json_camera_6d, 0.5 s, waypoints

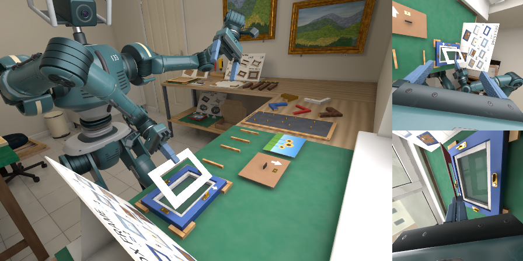R -70 98 674, 66 72 -21, -42 58 69, 0. L 94 -212 698, -22 94 -28, -62 -35 -70, 110. Base. Camera 496, -9 -90 -42
{"right": {"position": [-0.070, 0.098, 0.674], "rotation": [-0.624, 0.367, -0.689, -0.422, 0.584, 0.694], "gripper": 0.000}, "left": {"position": [0.094, -0.212, 0.698], "rotation": [0.752, -0.018, -0.659, -0.622, -0.354, -0.699], "gripper": 0.110}, "base": [0.000, 0.000, 0.000]}

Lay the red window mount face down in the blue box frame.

{"right": {"position": [-0.058, 0.111, 0.677], "rotation": [-0.644, 0.409, -0.646, -0.366, 0.577, 0.730], "gripper": 0.000}, "left": {"position": [0.094, -0.212, 0.698], "rotation": [0.752, -0.018, -0.659, -0.621, -0.354, -0.699], "gripper": 0.110}, "base": [0.000, 0.000, 0.000]}
